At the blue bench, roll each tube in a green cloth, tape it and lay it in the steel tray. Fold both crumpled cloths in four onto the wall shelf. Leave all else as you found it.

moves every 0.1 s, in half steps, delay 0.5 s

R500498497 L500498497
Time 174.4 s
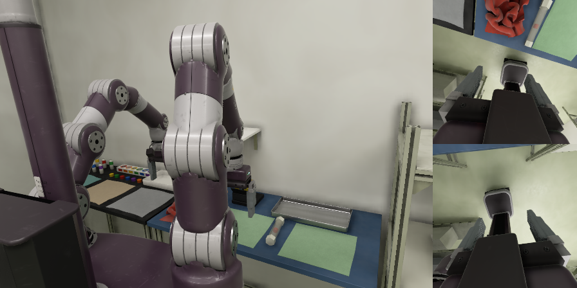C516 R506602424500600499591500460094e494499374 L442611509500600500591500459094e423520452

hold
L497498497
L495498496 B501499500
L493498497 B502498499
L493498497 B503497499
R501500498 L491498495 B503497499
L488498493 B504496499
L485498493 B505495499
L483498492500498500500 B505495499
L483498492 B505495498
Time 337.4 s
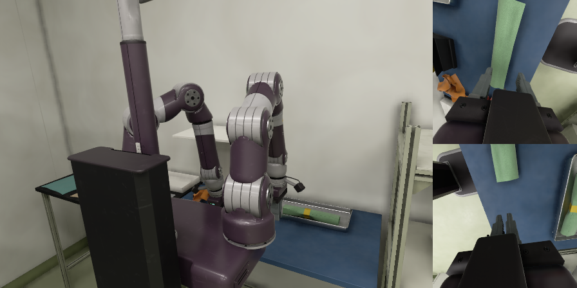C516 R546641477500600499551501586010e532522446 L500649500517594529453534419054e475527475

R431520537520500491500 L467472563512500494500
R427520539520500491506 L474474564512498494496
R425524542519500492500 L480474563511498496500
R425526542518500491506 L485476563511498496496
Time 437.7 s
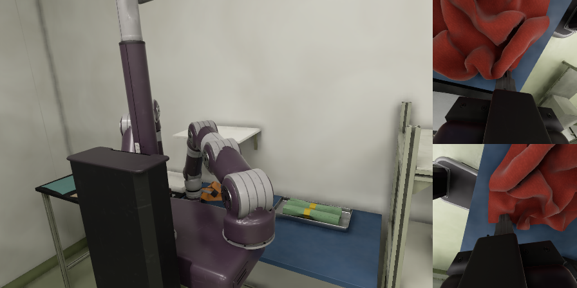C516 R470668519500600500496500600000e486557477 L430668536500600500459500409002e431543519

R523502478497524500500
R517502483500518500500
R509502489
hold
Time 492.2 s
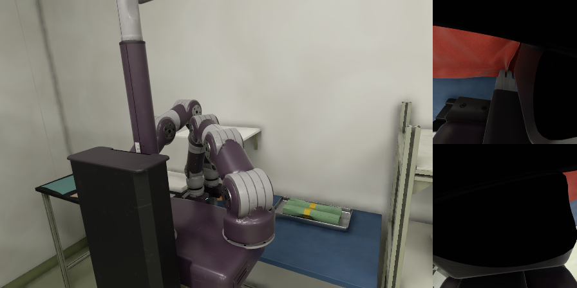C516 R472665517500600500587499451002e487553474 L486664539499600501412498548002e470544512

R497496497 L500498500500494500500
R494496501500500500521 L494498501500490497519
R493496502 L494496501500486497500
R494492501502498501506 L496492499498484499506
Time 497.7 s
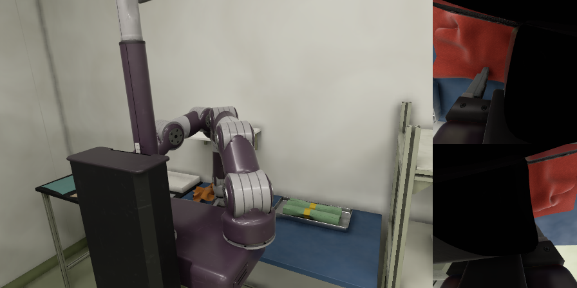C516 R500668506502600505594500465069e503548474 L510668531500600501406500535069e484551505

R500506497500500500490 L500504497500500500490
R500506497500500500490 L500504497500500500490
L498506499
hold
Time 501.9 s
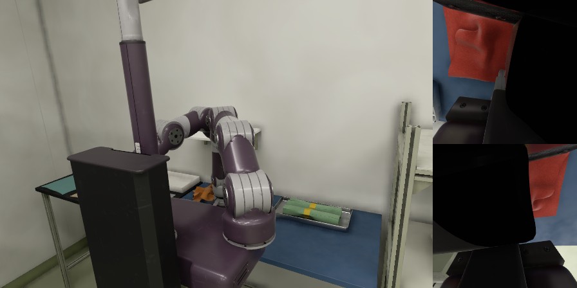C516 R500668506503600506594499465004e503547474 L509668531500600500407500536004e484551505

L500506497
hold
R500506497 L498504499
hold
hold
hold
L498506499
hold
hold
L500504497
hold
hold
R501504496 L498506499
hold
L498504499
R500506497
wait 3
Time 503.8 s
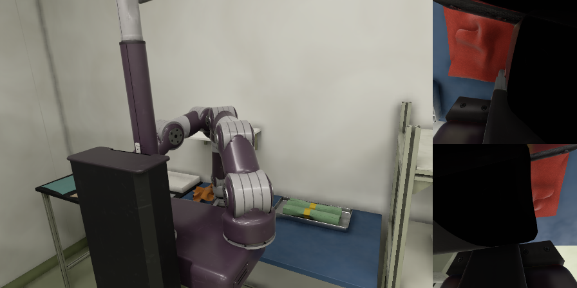C516 R500668506503600506594499465004e503547474 L509668531500600500407500536004e484551505

L500506497
hold
hold
L498504499
hold
R500504497
hold
L498506499
R500506497
L500504497
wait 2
L498506499
R500504497
hold
L498504499
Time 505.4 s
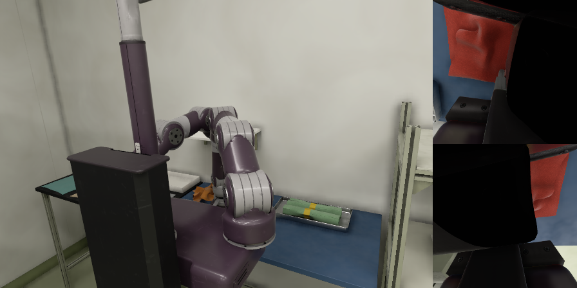C516 R500668506503600506594499465004e503547474 L510668531500600500407500536004e484551505

R500506497
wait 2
R499502494497500500500 L498500496500498500500
R499496492496498502500 L496494492499498502500
R501486486495496503500 L493486489499496502500
R502476481493492502500 L493476487500492500500
R502470478493490502500 L491470482500488500500
R503468480496488502500 L491468482500486500500
R506468479496484502500 L491466482500484500500
R510466478497480500500 L491464482500480500500
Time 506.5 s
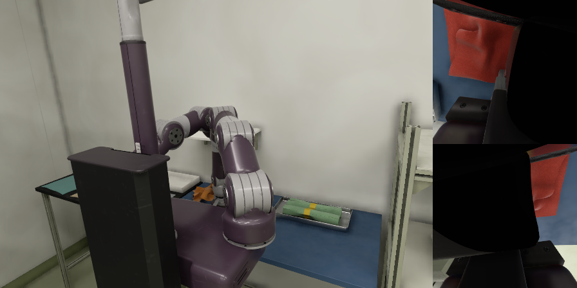C516 R500668505502600504594500466004e503546474 L509668530500600500406500535004e484549504

R516460474500474500500 L491460480500476500500
R518456471500470500500 L490456477499470502500
R521454471498466499500 L492454475499466502500
R523454475498464499500 L492454475500464500500
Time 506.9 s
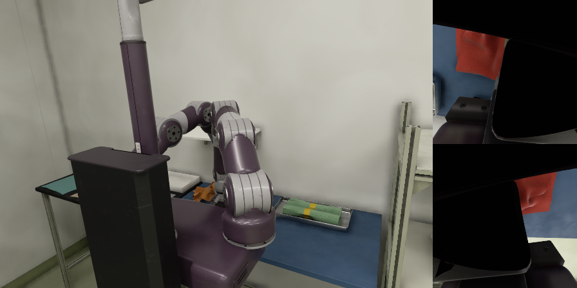C516 R500662501500600500596500473004e505540471 L507661527500600500403500526004e482543502

R525456479498464499500 L490454474500464500500
R525456479498464499500 L489456476499466502500
R522460482500466500500 L490460477499466502500
R523462485500468500500 L492462478500466500500
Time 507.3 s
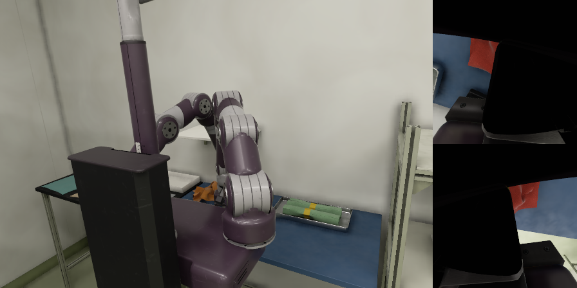C516 R504653496500600500600500493004e508531465 L505653523500600500400500506004e479534497

R520466488501468498500 L492466478500468500500
R520468488500466497500 L490468477500468500500
R519468489500466497500 L490470477500468500500
R518470491501468498500 L490468477500468500500
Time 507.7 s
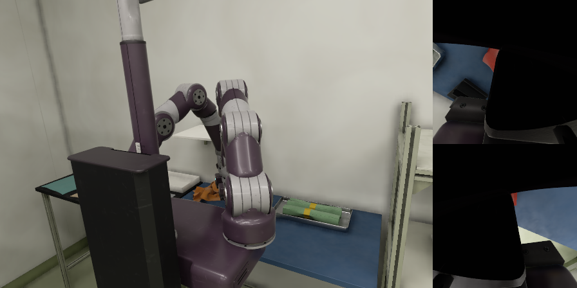C516 R508645492500600499599500517004e510525460 L504644519500600500401500483004e476528493

R518468494501468498500 L492468478501468498500
R518468494501468498500 L492468478501468498500
R518464497503468497500 L495464478501468498500
R520460498503470497500 L496460479501470498500
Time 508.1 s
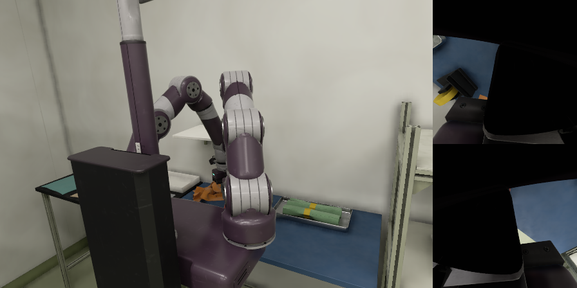C516 R513637490500600500592500540004e513519454 L502637514500600501409501459004e472521488

R518456499503472497500 L498456480501472498500
R518450499504472495500 L501452480503472497500
R518442499505472494500 L502444481504474495500
R517438501505476494500 L504436483507476495500
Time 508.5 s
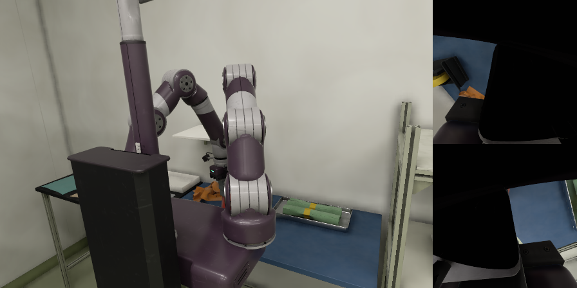C516 R517631488501600501579499561004e515515449 L500630510501600502421502439004e468516483

R514446501505480494500 L503444484505480497500
R510458500504486495500 L503460490503486497500
R506478499503492497500 L502478494501492498500
hold
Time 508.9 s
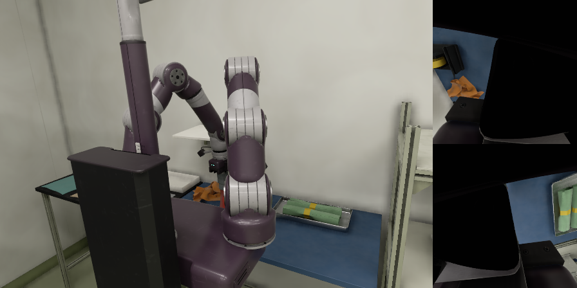C516 R522620489503600505562495578004e517509439 L500620506503600505439505421004e461509474

hold
hold
hold
hold
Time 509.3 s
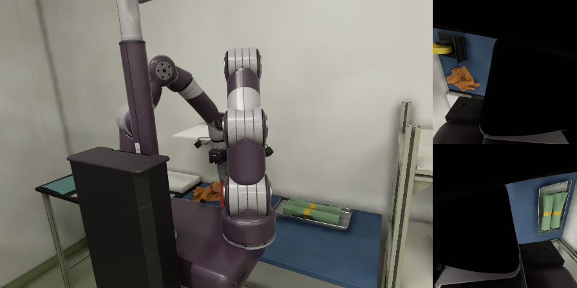C516 R524610489505600509551490585004e517506433 L501610503505599509449510415004e456505469

hold
R497498497
hold
hold
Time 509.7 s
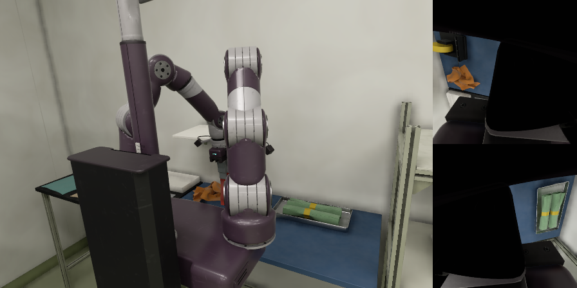C516 R525609489506599509550489586004e517506432 L501609503505599509450510414004e455505468

hold
hold
hold
hold
hold
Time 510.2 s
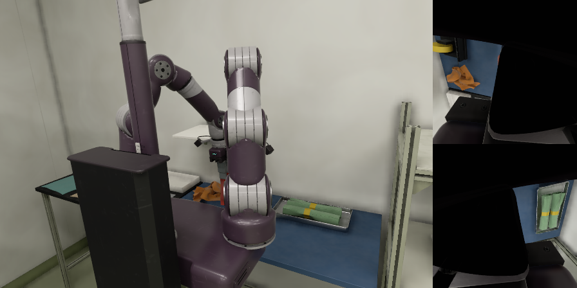C516 R524609489506599509550489586004e517505432 L501609503505599509450510414004e455505468

R498494499 L498494499
R498486499e500488503 L498486499e500486500
R498476499e500476503 L498476499e502474501
R500468497e502466504 L498468499e503466503
R500458497e500460503 L500460497e500460500
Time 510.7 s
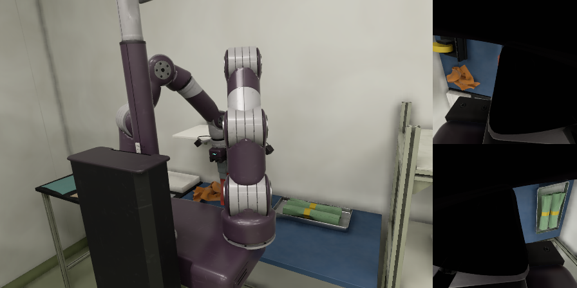C516 R524609489506599509550489586004e517506432 L501609503505599509450510414004e455505468

R500450497e500454500 L500450497e498454499
R498442499e499452494 L498442499e495450496
R498444499e500454497 L498444499e494452498
R500450497e500454500 L498450499e498454499
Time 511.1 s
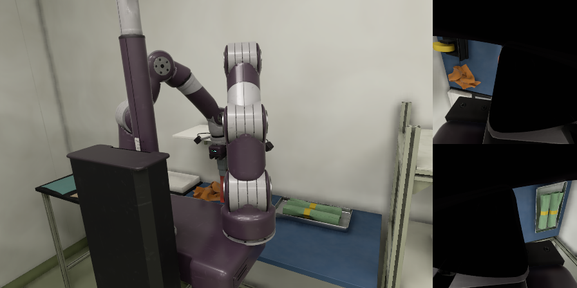C516 R524605489506599509550489586004e517501432 L501604503505599509450510414004e455501468

R500454497e500456500 L500454497e500454500
R498456499e500456500 L500454497e500456500
R498456499e500458500 L498454499e500456500
R500458497e500458503 L498458499e502456501
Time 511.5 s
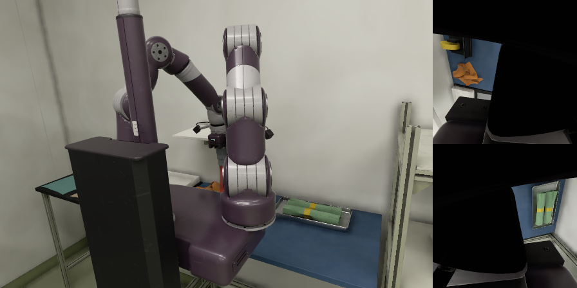C516 R524594489506599509550489586004e517493431 L501594503505599509450510414004e455493468

R500456497e500456503 L498458499e502456501
R498454499e499456502 L498456499e500456500
R498454499e500456500 L498452499e498456499
R500454497e500456500 L500454497e498456499
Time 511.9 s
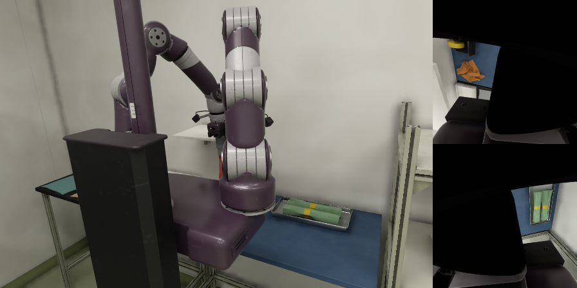C516 R524585489506599509550489586004e517483431 L501585503505599509450510414004e455483468

R500456497e500456500 L500456497e500456500
R500454497e500456500 L498454499e500456500
R498454499e500456500 L498456499e500456500
R498456499e499458502 L498456499e500456500
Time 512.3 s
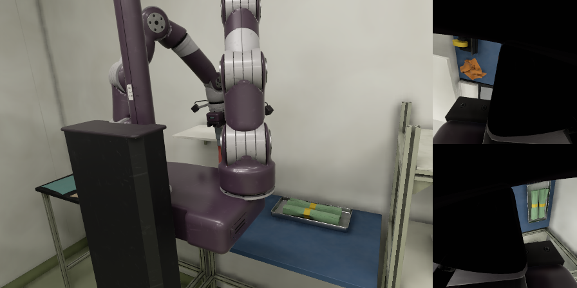C516 R524574489506599509550489586004e517472431 L501574503505599509450510414004e455471468

R498456499e500458500 L500456497e500456500
R500454497e500456500 L500454497e500456500
R498456496e499456502 L497456497e500456500
R498462496e501458506 L497462497e503458503
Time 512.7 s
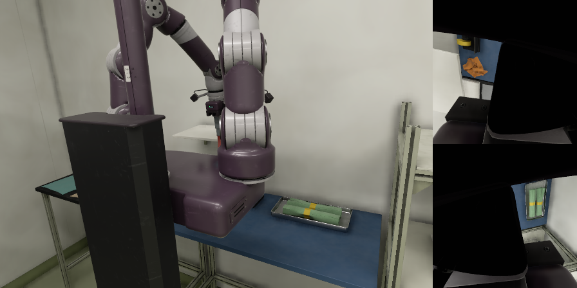C516 R525565489506599509550489586004e517462431 L501565503505599509450510414004e455462468

R498470499e501464508 L498470499e506462505
R500480500e501476506 L498480499e505474504
R498490499 L498490499
hold
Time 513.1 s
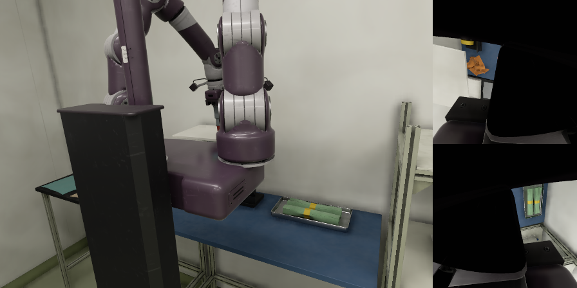C516 R525557489506599509550489586004e517455431 L501556503505599509450510414004e455455468

L500496497
R500496497
hold
hold
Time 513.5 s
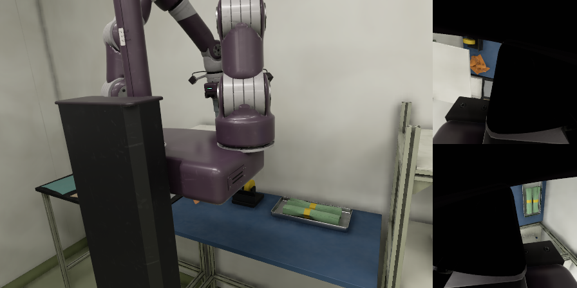C516 R525552489506599509550489586004e517448433 L501551503505599509450510414004e456447469

hold
hold
hold
hold
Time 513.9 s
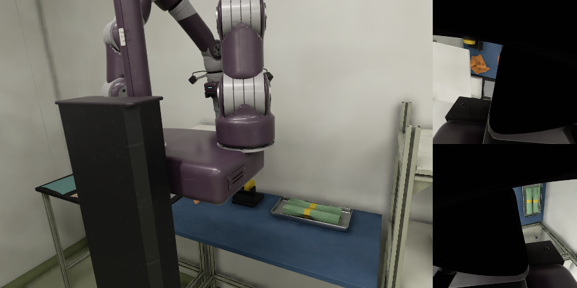C516 R525551489506599509550489586004e517447432 L501551503505599509450510414004e456447468

hold
hold
B500501500
B500508500
B500519500
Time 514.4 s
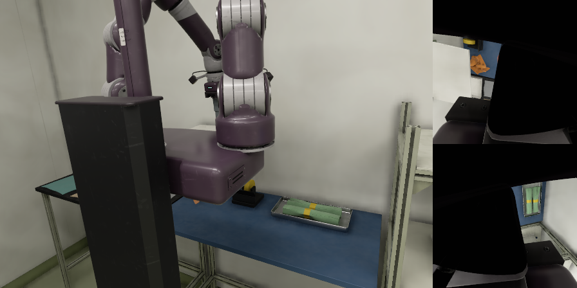C516 R525551489506599509550489586004e517447432 L501551503505599509450510414004e456447469

B500532500
B500544500
B500553500
B500558500
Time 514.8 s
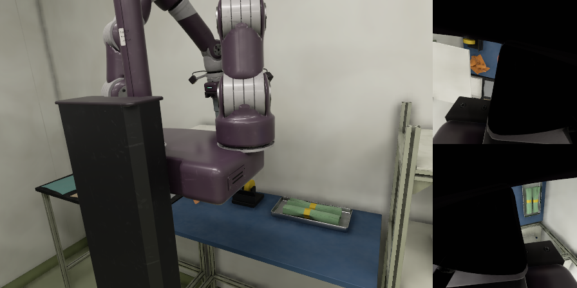C516 R524551489505599509550489586004e516447433 L501551503505599509450510414004e455447469

B500561500
B500561500
B500558500
B500551500
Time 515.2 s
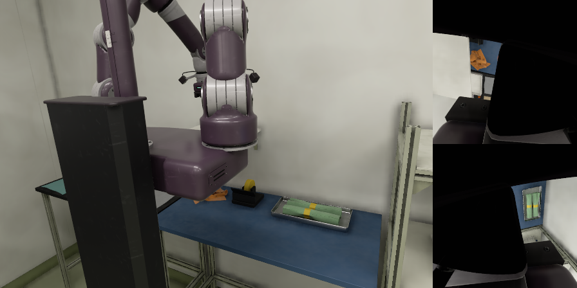C516 R509551498506599509550489586004e500448442 L485551512505599509450510414004e439447478

B500542499
B500531500
B500519500
hold
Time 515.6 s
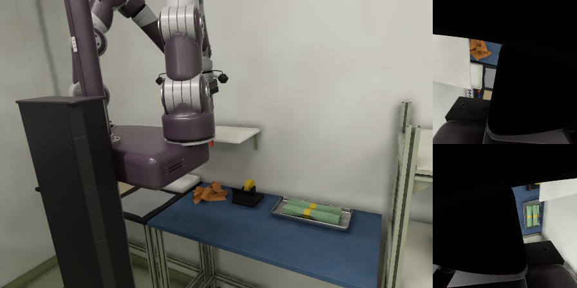C516 R489551510506599509550489586004e484447452 L465551524505599509450510414004e423447488

hold
hold
hold
hold
